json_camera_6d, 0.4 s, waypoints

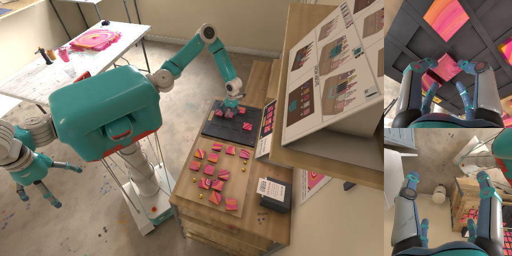R -400 159 558, 5 64 77, 83 -46 33, 126, tips 0 -73 123, 72 0 123, 0 72 123, -72 0 123. L 236 -98 1221, 4 64 77, 94 24 -25, 55, tips 0 33 123, 33 0 124, 0 -36 123, -33 0 123. Base. Camera 1781, -4 -64 -76
{"right": {"position": [-0.400, 0.159, 0.558], "rotation": [-0.560, -0.622, 0.547, 0.827, -0.457, 0.327], "gripper": 0.126, "thumb": [0.000, -0.073, 0.123], "index": [0.072, 0.000, 0.123], "middle": [0.000, 0.072, 0.123], "ring": [-0.072, 0.000, 0.123]}, "left": {"position": [0.236, -0.098, 1.221], "rotation": [0.339, -0.734, 0.588, 0.940, 0.237, -0.246], "gripper": 0.055, "thumb": [0.000, 0.033, 0.123], "index": [0.033, 0.000, 0.124], "middle": [0.000, -0.036, 0.123], "ring": [-0.033, 0.000, 0.123]}, "base": [0.000, 0.000, 0.000]}

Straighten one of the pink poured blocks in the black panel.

{"right": {"position": [-0.400, 0.159, 0.558], "rotation": [-0.560, -0.622, 0.547, 0.827, -0.457, 0.327], "gripper": 0.126, "thumb": [0.000, -0.073, 0.123], "index": [0.072, 0.000, 0.123], "middle": [0.000, 0.072, 0.123], "ring": [-0.072, 0.000, 0.123]}, "left": {"position": [0.206, -0.047, 1.166], "rotation": [0.353, -0.731, 0.584, 0.935, 0.247, -0.256], "gripper": 0.055, "thumb": [0.000, 0.034, 0.123], "index": [0.033, 0.000, 0.124], "middle": [0.000, -0.034, 0.123], "ring": [-0.033, 0.000, 0.123]}, "base": [0.000, 0.000, 0.000]}
